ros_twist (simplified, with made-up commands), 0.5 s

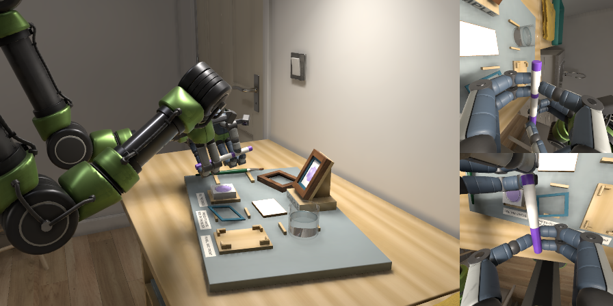R 490 90 984, 13 26 -96, 27 -94 -22, 6, tips 0 -12 127, 12 11 130, -12 12 130. L 571 97 1007, 26 -87 -42, -6 -45 89, 5, tips 0 10 126, 12 -12 130, -12 -12 131. Base. Camera 384 -812 1310, 17 94 -30, 98 -18 -2

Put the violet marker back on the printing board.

right_twist: {linear: {x: 0.000, y: 0.000, z: 0.000}, angular: {x: 0.00, y: 0.00, z: 0.00}}
right_gripper: {position: 0.014}
right_thumb: {thumb_x: 0.000, thumb_y: -0.012, thumb_z: 0.003}
right_index: {index_x: 0.000, index_y: 0.012, index_z: 0.002}
right_middle: {middle_x: 0.000, middle_y: 0.012, middle_z: 0.001}
left_twist: {linear: {x: 0.000, y: 0.000, z: 0.000}, angular: {x: 0.00, y: 0.00, z: 0.00}}
left_gripper: {position: 0.000}
left_thumb: {thumb_x: 0.000, thumb_y: 0.000, thumb_z: 0.000}
left_index: {index_x: 0.000, index_y: 0.000, index_z: 0.000}
left_middle: {middle_x: 0.000, middle_y: 0.000, middle_z: 0.000}
cmd_vel: {linear: {x: 0.000, y: 0.000}, angular: {z: 0.000}}
